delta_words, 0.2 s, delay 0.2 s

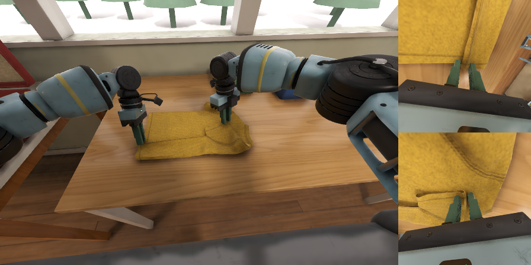R 112 390 396, 15 97 -19, 78 0 62, 17. L -213 390 293, 5 90 -44, 9 -44 -89, 19. Base. Head -5 50. Camera 417, 0 77 64, 100 0 0

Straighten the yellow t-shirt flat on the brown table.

R right 8 up 9 away 9 tipaway 3 ccw 4 tipleft 3 open 3 L left 1 up 9 away 15 tipaway 8 tipleft 1 open 2 B500500500
